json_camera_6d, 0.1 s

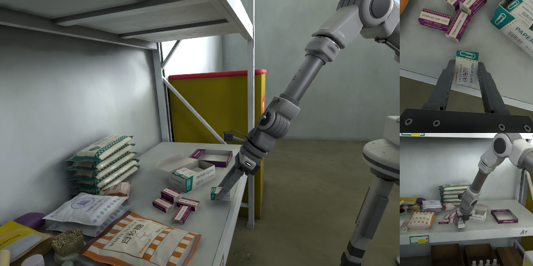R 62 170 643, -53 80 29, 13 -26 96, 37. Camera 876, -6 -96 -26
{"arm": {"position": [0.062, 0.170, 0.643], "rotation": [-0.836, -0.547, -0.036, 0.129, -0.260, 0.957], "gripper": 0.037}}

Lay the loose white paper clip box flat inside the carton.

{"arm": {"position": [0.056, 0.144, 0.643], "rotation": [-0.810, -0.580, 0.084, 0.282, -0.261, 0.923], "gripper": 0.031}}
